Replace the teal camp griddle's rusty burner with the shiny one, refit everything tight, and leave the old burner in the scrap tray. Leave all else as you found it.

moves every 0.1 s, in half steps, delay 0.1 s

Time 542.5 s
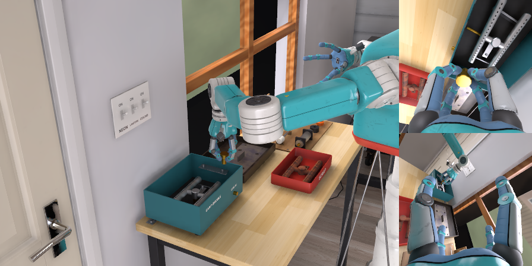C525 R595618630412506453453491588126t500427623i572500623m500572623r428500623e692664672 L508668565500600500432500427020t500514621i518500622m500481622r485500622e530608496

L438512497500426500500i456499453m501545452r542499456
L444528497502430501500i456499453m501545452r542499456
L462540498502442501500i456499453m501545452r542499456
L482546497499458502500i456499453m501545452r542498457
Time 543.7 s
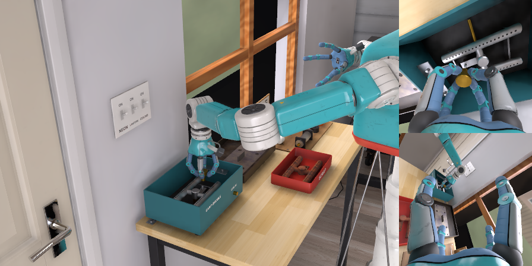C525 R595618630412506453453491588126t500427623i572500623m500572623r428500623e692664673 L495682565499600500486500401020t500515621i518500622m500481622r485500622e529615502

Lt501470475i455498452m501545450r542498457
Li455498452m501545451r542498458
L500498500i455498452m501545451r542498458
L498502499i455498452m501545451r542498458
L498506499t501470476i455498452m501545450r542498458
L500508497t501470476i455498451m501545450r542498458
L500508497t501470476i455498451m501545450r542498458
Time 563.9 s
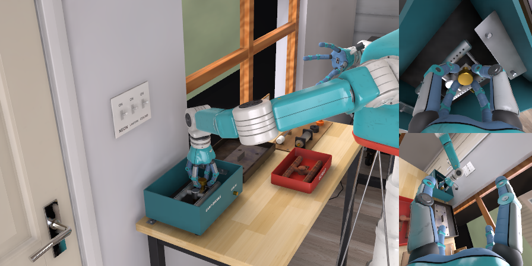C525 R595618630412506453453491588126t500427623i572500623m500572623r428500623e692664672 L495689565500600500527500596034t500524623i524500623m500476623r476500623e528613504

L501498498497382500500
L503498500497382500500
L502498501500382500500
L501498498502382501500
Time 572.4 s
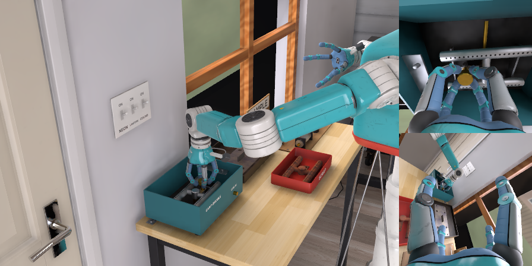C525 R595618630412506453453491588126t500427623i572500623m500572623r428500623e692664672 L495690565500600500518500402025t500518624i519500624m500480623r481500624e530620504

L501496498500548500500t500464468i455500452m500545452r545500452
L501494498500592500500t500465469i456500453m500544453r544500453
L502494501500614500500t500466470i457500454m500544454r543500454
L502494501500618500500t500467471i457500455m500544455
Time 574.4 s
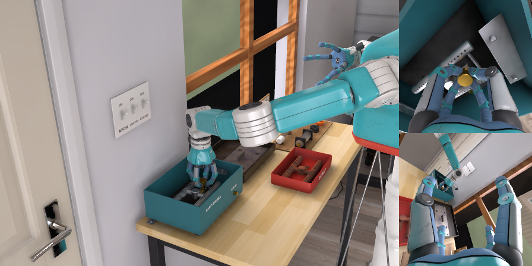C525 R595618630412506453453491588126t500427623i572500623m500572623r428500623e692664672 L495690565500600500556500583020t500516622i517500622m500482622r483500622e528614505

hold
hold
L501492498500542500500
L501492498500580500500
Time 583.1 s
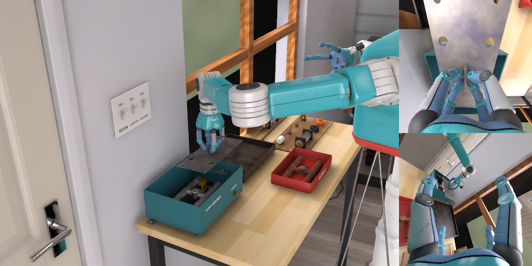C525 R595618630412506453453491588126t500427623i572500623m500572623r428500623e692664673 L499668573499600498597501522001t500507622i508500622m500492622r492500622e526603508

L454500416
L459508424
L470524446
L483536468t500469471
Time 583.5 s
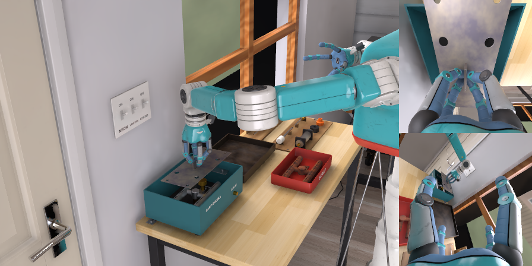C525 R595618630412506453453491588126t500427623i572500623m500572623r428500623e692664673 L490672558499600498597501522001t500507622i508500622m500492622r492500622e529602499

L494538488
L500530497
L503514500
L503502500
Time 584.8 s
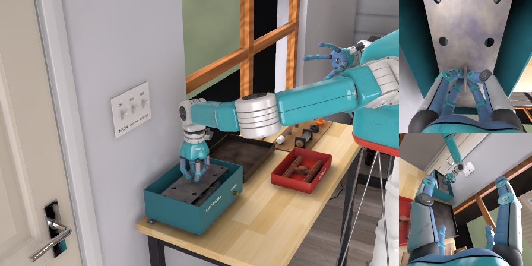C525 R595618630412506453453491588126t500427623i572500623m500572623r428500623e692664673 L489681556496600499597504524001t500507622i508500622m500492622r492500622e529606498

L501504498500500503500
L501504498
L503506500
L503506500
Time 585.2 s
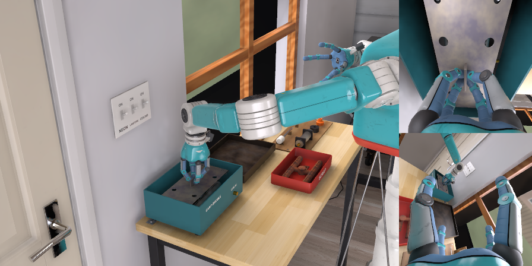C525 R595618630412506453453491588126t500427623i572500623m500572623r428500623e692664673 L489683556494600500597505524001t500507622i508500622m500492622r492500622e529607498

L501504498
L501502498
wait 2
L503494500t499469473i460500446m499542449
L503486500
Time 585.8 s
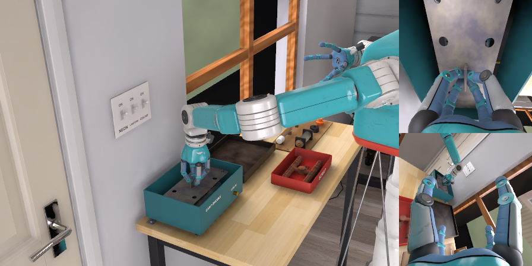C525 R595618630412506453453491588126t500427623i572500623m500572623r428500623e692664673 L489684556494600500597506524002t500507622i508500622m500492622r492500622e529607498

L500480500
L500478500
L501482498m499542449r541499445
hold
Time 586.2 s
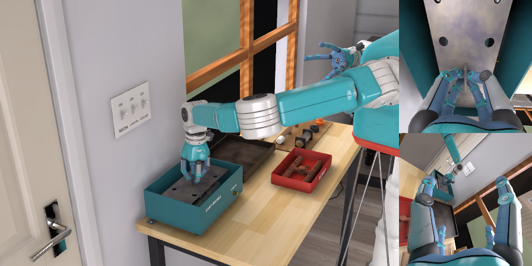C525 R595618630412506453453491588126t500427623i572500623m500572623r428500623e692664673 L490681556495600500597505524001t500507622i508500622m500492622r492500622e529606497

hold
hold
L503492500
L501490498
L501492498
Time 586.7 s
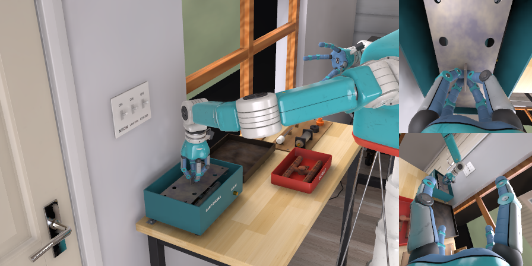C525 R595618630412506453453491588126t500427623i572500623m500572623r428500623e692664673 L490680556494600500597505524001t500507622i508500622m500492622r492500622e530605497

L501498498
L503502500
L503504500
L501504498t499470473i460499445m499542448r541499444
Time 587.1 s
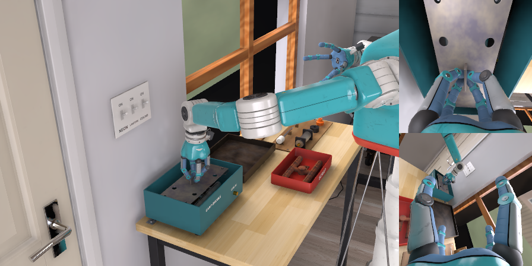C525 R595618630412506453453491588126t500427623i572500623m500572623r428500623e692664673 L490681556494600500597505524001t500507622i508500622m500492622r492500622e530606497

L501504498t499470474i460499445m499542449r541499444
hold
hold
hold
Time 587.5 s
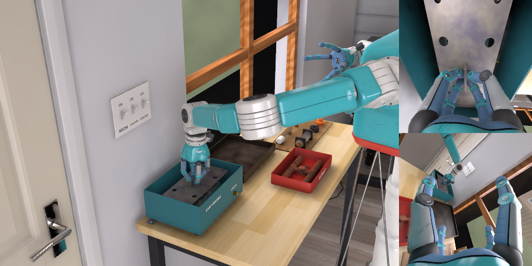C525 R595618630412506453453491588126t500427623i572500623m500572623r428500623e692664673 L490683556494600500597505524002t500507622i508500622m500492622r492500622e529606498

L503498500
L503500500
L502502501
L500500500
hold
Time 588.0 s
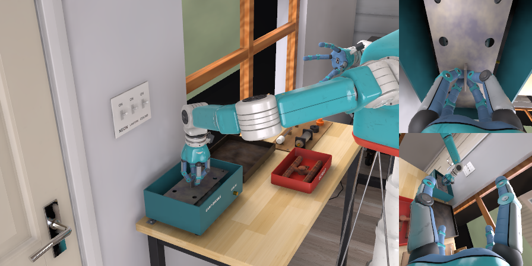C525 R595618630412506453453491588126t500427623i572500623m500572623r428500623e692664673 L489684556494600500597506524002t500507622i508500622m500492622r492500622e529607498

hold
L503500500t500483489i472499476m499528478r529499476
Lt500501500i499500500m500501500r501500500
Lt500501500i501500500m500499500r499500500
Lt500502500i503500500m500497500r497500500
L501500498t500503499i503500499m500497499r496500499
Lt500506500i506500500m500494500r494500500
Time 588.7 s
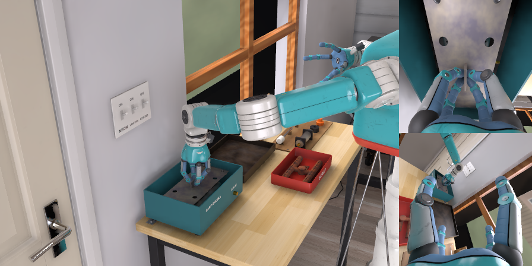C525 R595618630412506453453491588126t500427623i572500623m500572623r428500623e692664673 L490684556494600500597506524008t500510623i511500623m500489623r489500623e529607498

Lt500507500i507500500m500494500r493500500
Lr496500501
Lt500502500i503500500
Lt500500501
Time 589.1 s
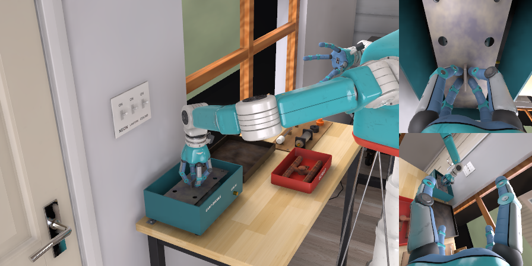C525 R595618630412506453453491588126t500427623i572500623m500572623r428500623e692664673 L490684556494600500597505524020t500517622i517500623m500483623r483500623e529607498

L501488498t500509501i509500500m500491500r491500500
L503472500
L503456502502498501500
L505444503502492504500
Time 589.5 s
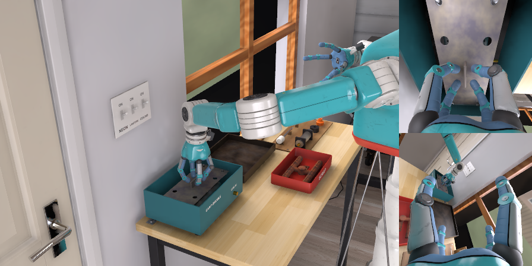C525 R595618630412506453453491588126t500427623i572500623m500572623r428500623e692664673 L490679556494600500597506525036t500525623i525500623m500476623r476500623e530605497

L520444520505480506500
L547452544510466510500
L568468563515454513500
L575486573520446514500
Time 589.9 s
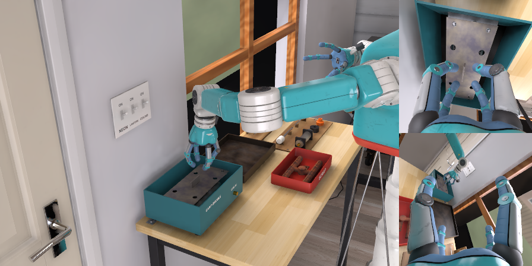C525 R595618630412506453453491588126t500427623i572500623m500572623r428500623e692664673 L499669565486599505588510547038t500526623i526500623m500475623r474500623e530601495

L580496577522440513500
L582500578526438511500
L579498579531438512500
L580500577532436510500
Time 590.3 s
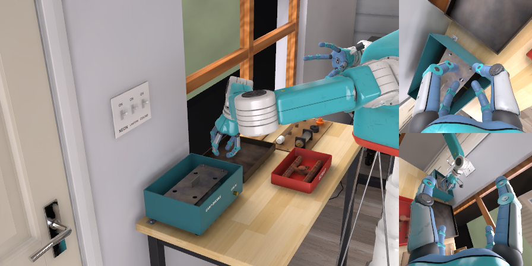C525 R595618630412506453453491588126t500427623i572500623m500572623r428500623e692664673 L516669582473595515558504582038t500526623i526500623m500475623r474500623e528607503

L580506577533438509500
L579516576537440507500
L575532571538444505500
L573548567537448504500
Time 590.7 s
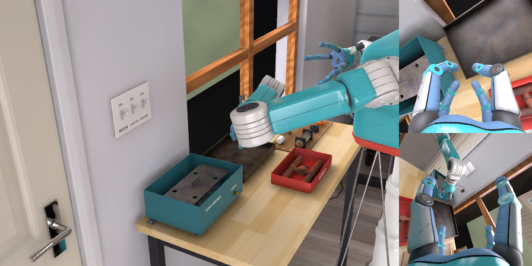C525 R595618630412506453453491588126t500427623i572500623m500572623r428500623e692664673 L533673599460588525518481597038t500526623i526500623m500475623r474500623e529624518

L568556563535452503500
L560558557530460502500
L547556544523472502500e536552550
L529548525512486501500e518522533
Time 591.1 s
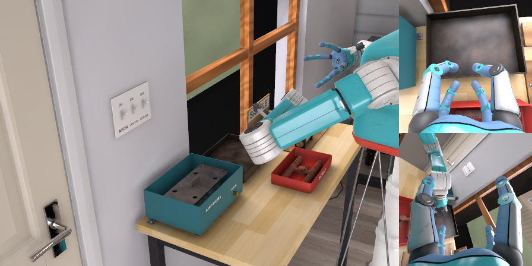C525 R595618630412506453453491588126t500427623i572500623m500572623r428500623e692664673 L545685612451582530490460591038t500526623i526500623m500475623r474500623e537641532

L512532514504496501500e507508517
L505516503e500498507
Le496492502
hold
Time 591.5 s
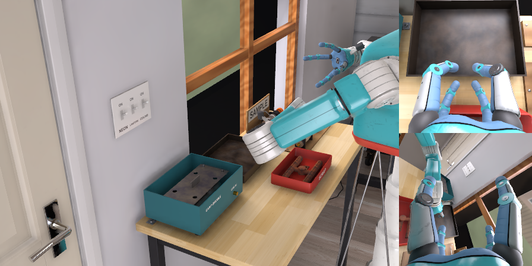C525 R595618630412506453453491588126t500427623i572500623m500572623r428500623e692664673 L547690614450581531488459590038t500526623i526500623m500475623r474500623e538641535

L501498498
L500498500
hold
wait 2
L499514502
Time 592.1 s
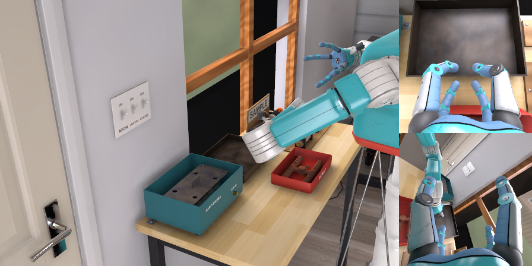C525 R595618630412506453453491588126t500427623i572500623m500572623r428500623e692664672 L547690614450581531488459590038t500526623i526500623m500475623r474500623e538641535

L498530503
L499536502500498500500
L500532500t500497500i497500500m500502500r502500500e503504507
L502528501t500494498i492500498m500508498r508500497e496492509
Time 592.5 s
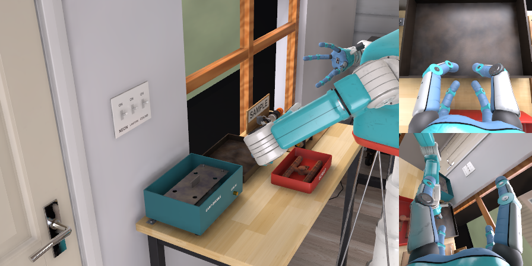C525 R595618630412506453453491588126t500427623i572500623m500572623r428500623e692664673 L547697614450581530487459590038t500526623i526500623m500475623r474500623e539643535

L500522500t500498500i498500500m500502500r502500500e496490509
L500512500t500493497i491500496m500510496r510500496e497494505
Lt500501501i502500501m500498501r498500501
hold
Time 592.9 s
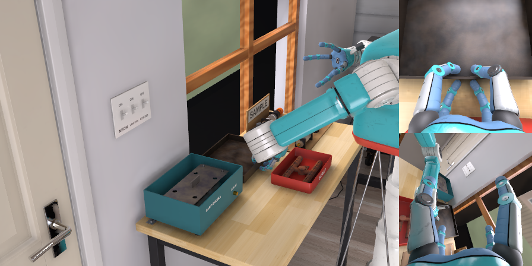C525 R595618630412506453453491588126t500427623i572500623m500572623r428500623e692664673 L546701614450581530488459590026t500520622i519500621m500481621r481500621e538642537

Lt500499501i501500502m500499502r499500502
Lt500496500i498500501m500503501r502500501
Lt500495500i496500500
Lt500496500i496500500m500504500r504500500
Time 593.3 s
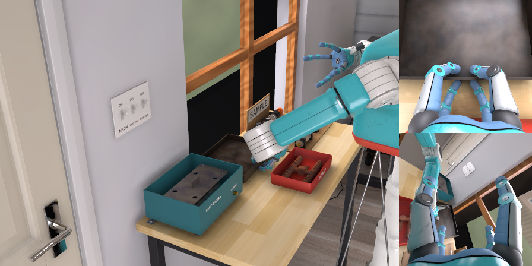C525 R595618630412506453453491588126t500427623i572500623m500572623r428500623e692664673 L546701614450581530488459590025t500519623i521500623m500480623r480500623e538641537

Lt500496500i495500500m500505500r504500500
Lt500496500m500505500r504500500
Lt500496500i495500500m500501500r505500500
Lt500501500i495500500m500499500r499500500
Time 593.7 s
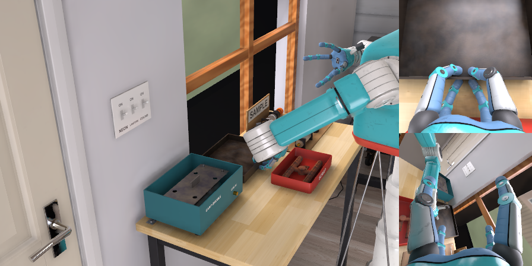C525 R595618630412506453453491588126t500427623i572500623m500572623r428500623e692664673 L546701614450581530488459590018t500515623i516500623m500484624r483500623e538641537

Li495500500r499500500
Li495500500
Li495500500
Li495500500
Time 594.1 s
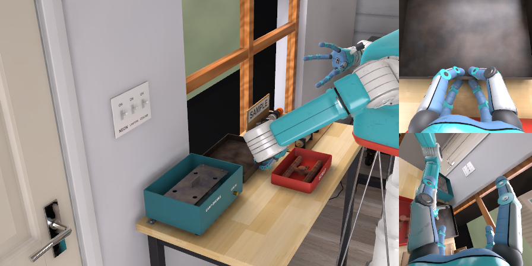C525 R595618630412506453453491588126t500427623i572500623m500572623r428500623e692664673 L546701614450581530487459590020t500516623i510500624m500483623r483500623e538641537

Lt500492496i488500493m500513494r512500494
Lt500477486i470500475m500532478r532500478
Lt500468474i460500453m500543458r542500458
Lt500470473i459500448m500543451r543500452
Lt500473476i461500452m500543451r543500452
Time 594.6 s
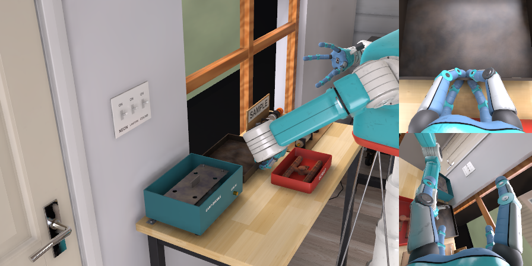C525 R595618630412506453453491588126t500427623i572500623m500572623r428500623e692664673 L546701614450582529487460591009t500509619i507500621m500486622r486500622e538641537

Lt500474477i461500453m500542452r542500453
Lt500474478i461500454
hold
hold
L503490500
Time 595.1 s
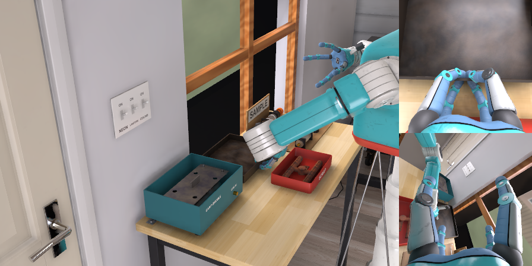C525 R595618630412506453453491588126t500427623i572500623m500572623r428500623e692664673 L546701614451582529487461591009t500508619i506500621m500486622r486500622e538641537

L503482500
L500474500505500506500
L500470500
L500468500i461499455m500542451r542499453
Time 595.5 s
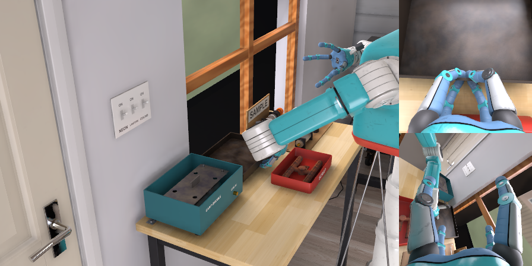C525 R595618630412506453453491588126t500427623i572500623m500572623r428500623e692664673 L546699614451582529487460591009t500508619i506500621m500486622r486500622e537640537

L503462500505502506500
L503470500t500475478i461499455m500542450r542499452
L503482500505500506500i461499455r542499452
L502490497i461499456r542499452
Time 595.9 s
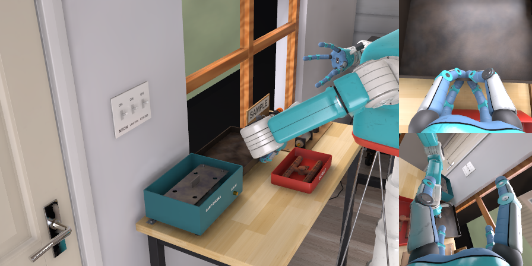C525 R595618630412506453453491588126t500427623i572500623m500572623r428500623e692664673 L547694614451582530488459590009t500508619i506500621m500486622r486500622e536639537

Li462498456r542499452
L501492498504500508500t500475479i462498456r542498452
Li462498456r542498452
Li462498456m500542449r542498452
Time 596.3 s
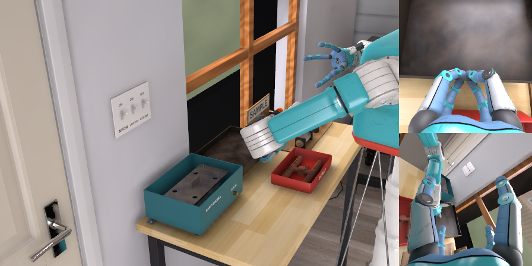C525 R595618630412506453453491588126t500427623i572500623m500572623r428500623e692664673 L546694614450581530488459590009t500508619i506500621m500486622r486500622e536639537

L504490498i462498456r542498451
L504472498i462498456r542498451
L503452500504500508500i462498457r542498451
L503428500i462498457r542498451
L504414498t500475480i462498457r542498451
